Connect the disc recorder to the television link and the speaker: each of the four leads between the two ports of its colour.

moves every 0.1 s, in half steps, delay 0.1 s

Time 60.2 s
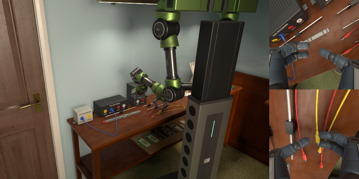C521 R558697648496600502579504439020t500481630i512518631m488518630e651619602 L509663625475591533597526503020t500519630i512482630m488481631e562616541

R501512498
R501514498
R502514496 L501498498
R501512498
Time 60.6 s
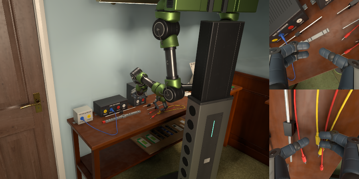C521 R558699648496600502579504439020t500481630i512518631m488518630e650619602 L509663625475591533597526503020t500519630i512482630m488481631e562616541

R497510501
R497508503
R494508504
R494508504
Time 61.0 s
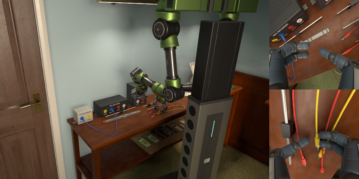C521 R558701648496600502579504439020t500481630i512518631m488518630e649619603 L509663625475591533597526503020t500519630i512482630m488481631e562616541

R497510503
R499512502
R500514500
R501498498
